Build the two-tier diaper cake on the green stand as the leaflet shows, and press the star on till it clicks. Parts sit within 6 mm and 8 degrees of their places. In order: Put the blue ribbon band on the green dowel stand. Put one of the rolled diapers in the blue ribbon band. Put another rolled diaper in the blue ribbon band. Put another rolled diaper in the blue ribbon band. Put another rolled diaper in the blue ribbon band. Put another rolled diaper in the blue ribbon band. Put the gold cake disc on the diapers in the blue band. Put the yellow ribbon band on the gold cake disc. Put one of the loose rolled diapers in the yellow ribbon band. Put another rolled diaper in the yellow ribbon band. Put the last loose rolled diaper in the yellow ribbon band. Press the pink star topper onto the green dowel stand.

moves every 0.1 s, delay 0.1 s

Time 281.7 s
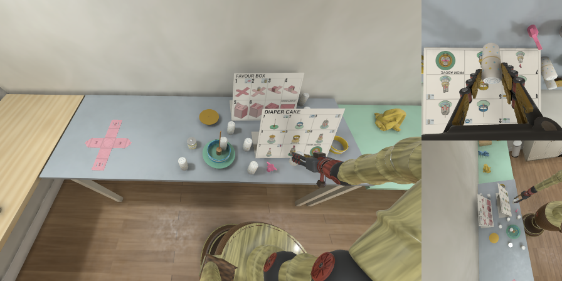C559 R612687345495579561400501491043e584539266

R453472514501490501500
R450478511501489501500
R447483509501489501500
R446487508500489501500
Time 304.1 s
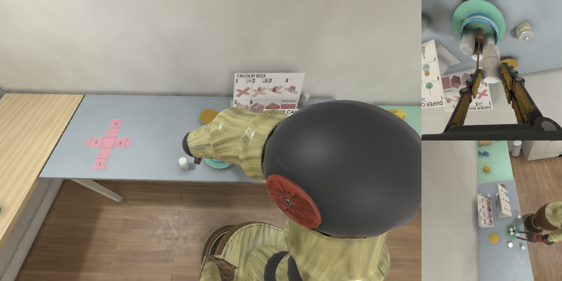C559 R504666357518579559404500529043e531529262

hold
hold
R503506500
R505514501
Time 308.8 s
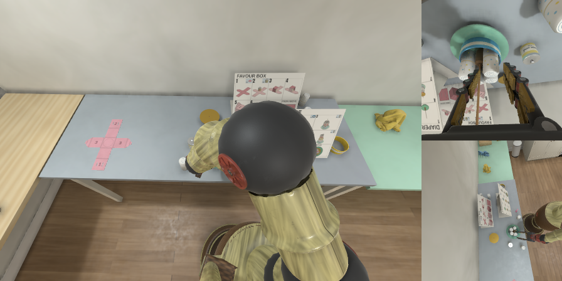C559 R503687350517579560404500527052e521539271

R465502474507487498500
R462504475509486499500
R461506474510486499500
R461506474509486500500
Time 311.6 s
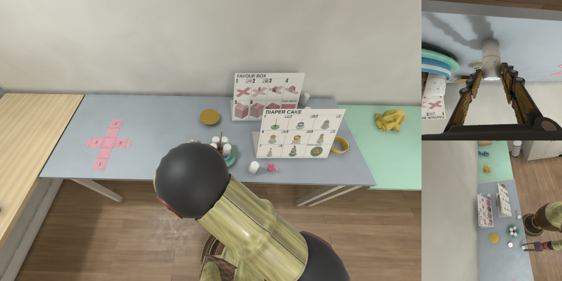C559 R468703339492565576401500489043e499557269

hold
hold
hold
hold
R501486499
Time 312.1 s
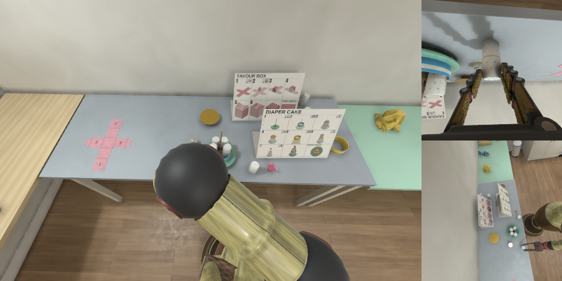C559 R468703339492564576401500489043e499557269

R504473499
R514461499
R526458499500502500500
R537458500500503500500
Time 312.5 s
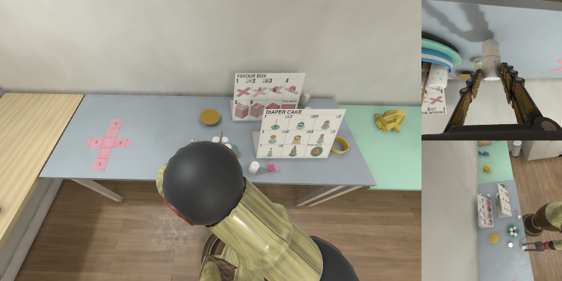C559 R471694339491564576401500488043e505550265

R543461500500504500500
R546464501500504500500
R547466501500504499500
R549467503500504499500
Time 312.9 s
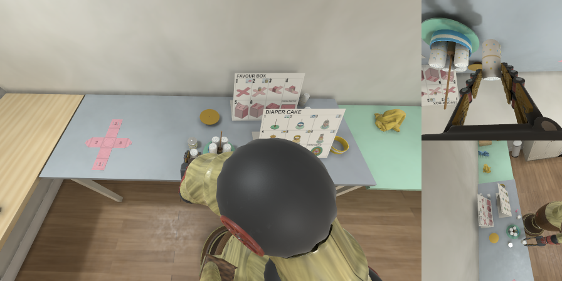C559 R486678339493564576400499492043e523537258

R549470505501504499500
R548477509501504500500
R544485513
R535493514500503499500
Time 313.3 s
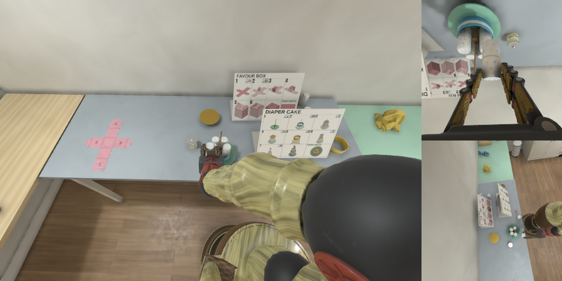C559 R505667342497564577400499496043e539530250

R524498512
R512500506
hold
hold
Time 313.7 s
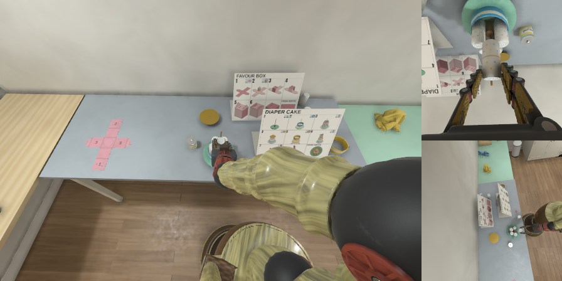C559 R515666347499565576400500499043e543529250

R501498498
R501499500
R501506503
R500513505
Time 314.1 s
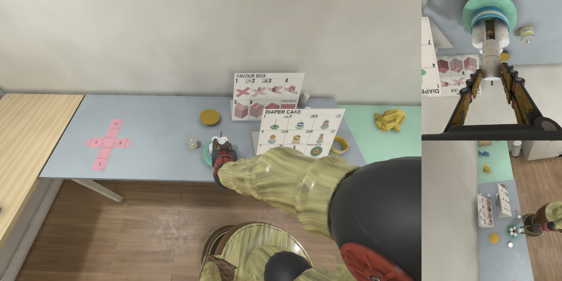C559 R516666347499564577400500499043e543530250

R500520504
R500524501
R501527499
R500530498
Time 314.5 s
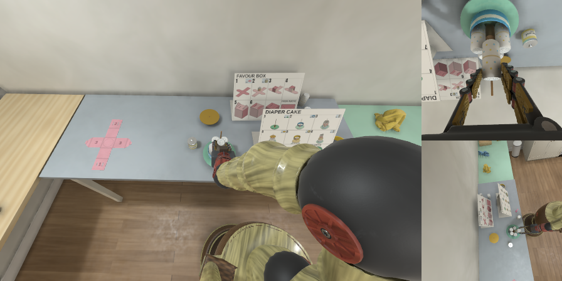C559 R516674349500565576400500499043e538534258

R500531498
R500530498
R501525498
R501520498
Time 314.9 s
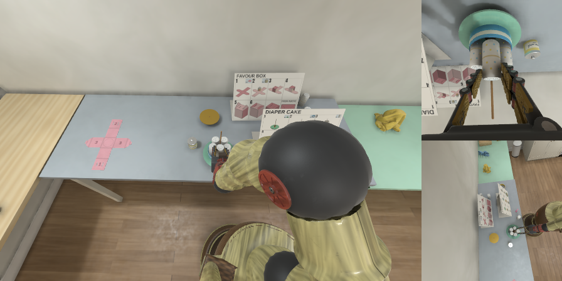C559 R516687349500564577400500499043e532542268

R501515498
R501511498
R501506499
hold
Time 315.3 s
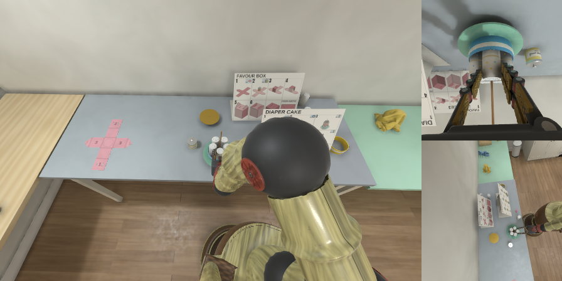C559 R516695349499564577400500499043e529548274

hold
hold
R500498498500500500514
R500498498500500500507
hold
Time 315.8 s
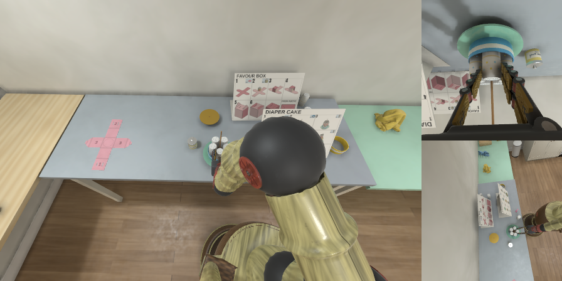C559 R516695349499564576400500499043e529549275

hold
hold
hold
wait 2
R501491490
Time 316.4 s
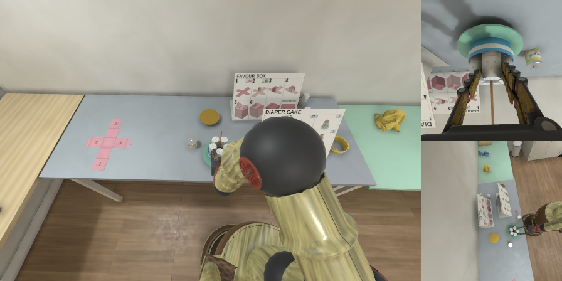C559 R516695349499564576400500499050e529549274

R501483481
R500476477
R500474480
R500475498
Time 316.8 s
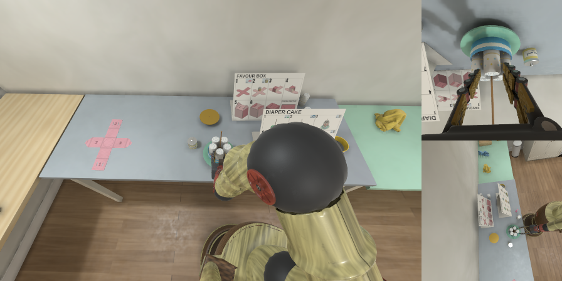C559 R516690343499564577400500499050e531544267

R499476519499500500540
R499478538498500500540
R499479547498501500540
R499479550498501500540
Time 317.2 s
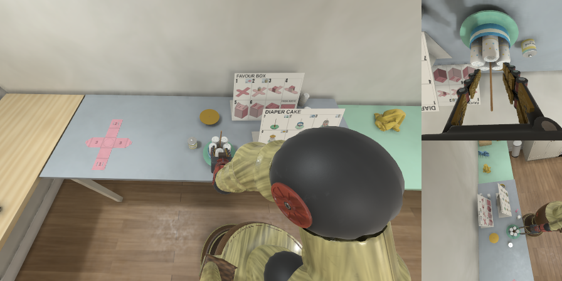C559 R515681349499565576400500499050e535538264

R498480549497501500540
R497481549497501500540
R496484550497501500540
R492490550497502500540
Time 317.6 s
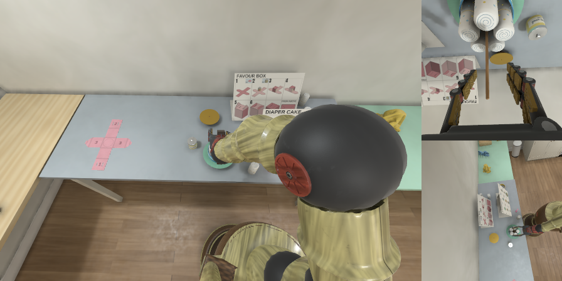C559 R514673370500569573400500500072e537536269

R489498550496503500540
R485510546497505500540
R483521541497506501534
R483532533498505501500
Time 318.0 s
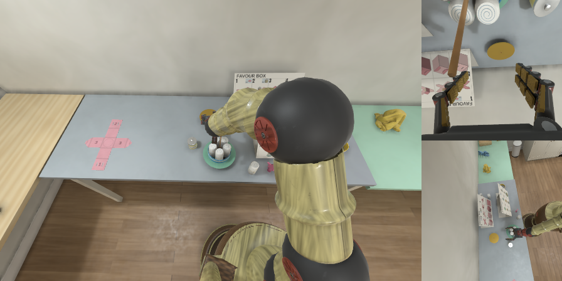C559 R509673391503573568400500505107e532540283

R486538527499504500500
R489544522499504500500
R490545520500503501500
R490544517501502501500
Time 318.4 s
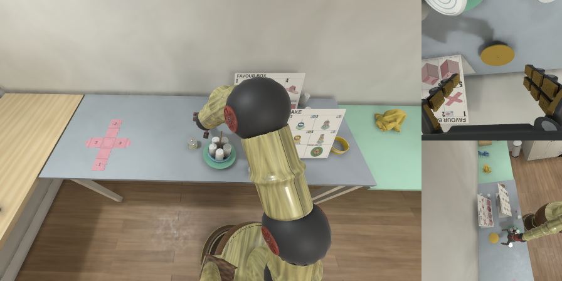C559 R503689404508576565401501512132e524553299

R492539514501501500500
R494530510
R496520507
R498510502501500501500
